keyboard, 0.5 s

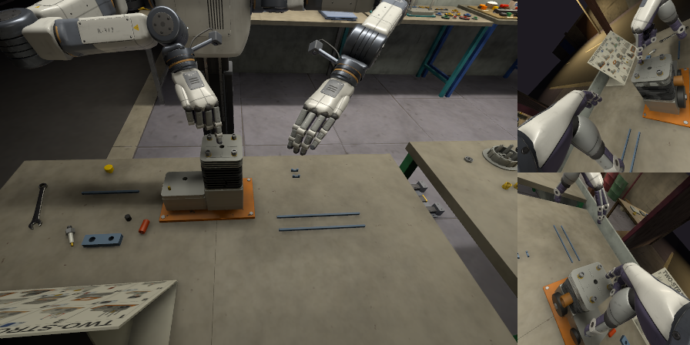R -110 369 504, 0 100 0, 59 0 -80, 69, tips 16 -10 124, 15 104 124, 6 44 74, -10 40 66, -21 39 60. L 133 354 459, -11 98 -13, 64 17 75, 96, tips 15 19 119, 21 -112 121, 4 -112 122, -12 -113 118, -28 -111 98. Base. Camera 626, 3 72 69, 100 -5 0

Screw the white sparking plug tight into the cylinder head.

R> a33 r13 s16 e7 j2 x13 thumb -1 11 1 index 0 -17 2
